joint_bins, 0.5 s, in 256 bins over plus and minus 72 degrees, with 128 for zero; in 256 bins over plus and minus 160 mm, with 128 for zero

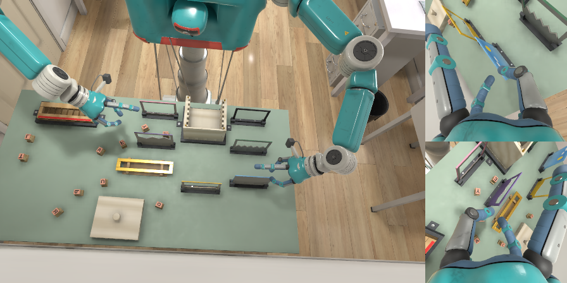R joints 78 76 -90 112 123 -43 32, 417 -210 175, 0 60 -80, 100 0 0, 12, tips 0 -13 123, 96 0 109, 0 13 123, -96 0 109. L joints 74 58 -88 61 141 -65 0, 559 298 143, 0 -62 -79, -100 0 0, 13, tips 0 13 123, 95 0 110, 0 -13 123, -95 0 110. Torso joints 503. Base. Camera 804 46 957, -39 6 -92, -5 100 8

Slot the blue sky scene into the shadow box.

128 128 128 128 128 128 128 25 128 128 128 128 128 128 128 128 128 128 128 128 123 121 129 123 126 132 126 27 128 128 128 128 128 128 128 128 128 128 128 128 128 128 128 128
